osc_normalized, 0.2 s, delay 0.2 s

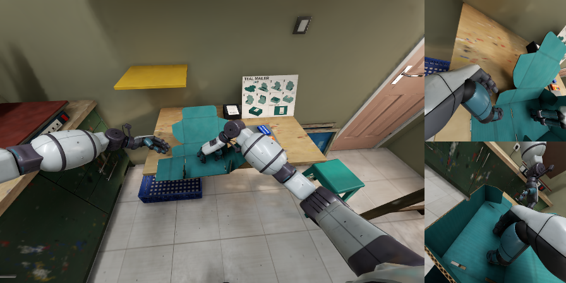R 649 -30 824, 9 2 -100, -6 100 1, 49, tips 21 23 153, 29 92 154, 6 92 155. L 715 231 860, -31 -84 -45, -87 7 48, 45, tips 21 -25 153, 30 -91 155, 6 -90 155. Base. Head -4 47. Camera 166 -5 1489, 68 -5 -73, -7 -100 0

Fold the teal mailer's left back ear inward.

[0.000, 0.002, 0.001, -0.001, 0.000, 0.004, 0.05, -0.001, -0.006, 0.002, 0.000, 0.000, 0.000, 0.000, 0.000, 0.000, -0.023, -0.122, -0.003, 0.004, -0.010, 0.001, 0.25, 0.000, 0.000, 0.000, 0.000, 0.000, 0.000, 0.000, 0.000, 0.000, 0.000, 0.000, 0.000, 0.000, 0.000]
